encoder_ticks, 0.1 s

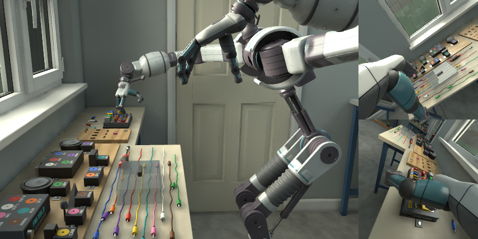R joints 114 62 -96 80 127 -62 -72, 759 -396 43, -1 3 -100, 23 97 3, 0, tips 116 60 78, 26 80 137, 9 54 93. L joints 102 131 -53 128 112 -63 3, 361 583 369, 0 0 -100, -100 0 0, 119, tips 22 14 152, 30 -130 154, 6 -130 154. Torso joints 390. Base. Camera 445 1503 487, 0 -97 -25, -100 0 0
3341,2756,958,2954,3488,1347,1227,0,116,60,78,26,80,137,9,54,93,3208,3536,1441,3501,3321,1335,2081,119,22,14,152,30,-130,154,6,-130,154,390,0,0,2048

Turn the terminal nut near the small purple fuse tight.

3333,2734,969,2932,3494,1306,1177,0,116,60,78,27,76,135,9,54,93,3207,3535,1441,3500,3321,1336,2081,119,22,14,152,30,-130,154,6,-130,154,390,0,0,2048
